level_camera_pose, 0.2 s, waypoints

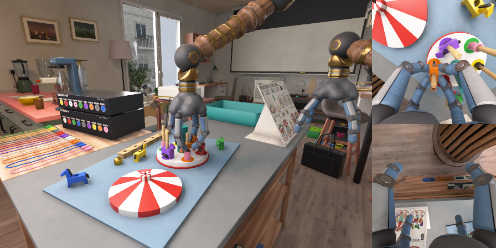R 517 216 682, 0 100 0, -100 0 -3, 195, tips 0 -110 179, 109 0 179, 0 109 179, -109 0 179. L 5 255 633, 0 100 -1, -88 1 48, 32, tips 0 26 178, 25 -1 178, 1 -26 178, -24 1 178. Base. Camera 346, 0 28 96, 100 0 0
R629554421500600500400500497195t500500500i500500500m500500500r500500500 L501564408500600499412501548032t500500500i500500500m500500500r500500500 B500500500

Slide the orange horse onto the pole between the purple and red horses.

L501566408500600499412500548017t500495498i494506497m494506497r505494498
